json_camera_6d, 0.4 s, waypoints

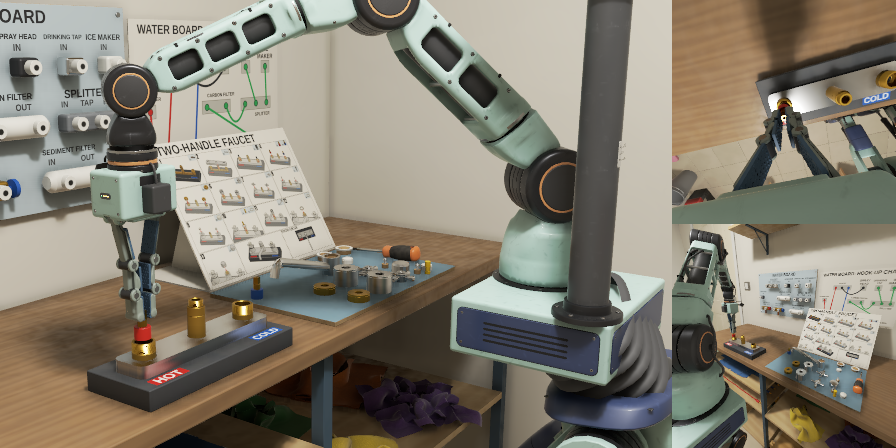R -258 106 1125, 0 98 21, 56 -18 81, 8. Base. Camera 467, 1 -98 -21
{"arm": {"position": [-0.258, 0.106, 1.125], "rotation": [-0.827, -0.115, 0.550, 0.562, -0.178, 0.808], "gripper": 0.008}, "base": [0.000, 0.000, 0.000]}

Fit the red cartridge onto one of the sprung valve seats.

{"arm": {"position": [-0.258, 0.116, 1.128], "rotation": [-0.828, -0.115, 0.549, 0.561, -0.178, 0.808], "gripper": 0.000}, "base": [0.000, 0.000, 0.000]}
